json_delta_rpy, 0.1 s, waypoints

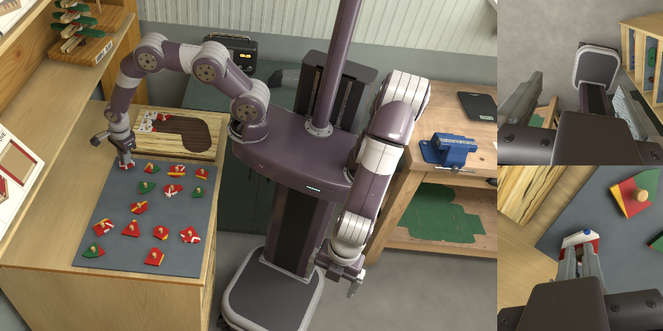R 184 -600 46, 0 -1 -100, 26 97 -1, 11. L 395 206 235, 0 0 -100, 0 -100 0, 94. Base. Camera 950 193 1127, -64 -27 -72, -45 89 7

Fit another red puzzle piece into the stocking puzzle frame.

{"right": {"position": {"x": -14.3, "y": -0.6, "z": 23.0}, "rotation": {"roll": 0.1, "pitch": 0.1, "yaw": 7.1}, "grip": 0.00}, "left": {"position": {"x": -0.6, "y": 0.7, "z": 0.1}, "rotation": {"roll": -0.1, "pitch": -0.1, "yaw": 0.0}}, "base": {"forward": -0.1, "left": -0.1, "turn_left": 0.0}}
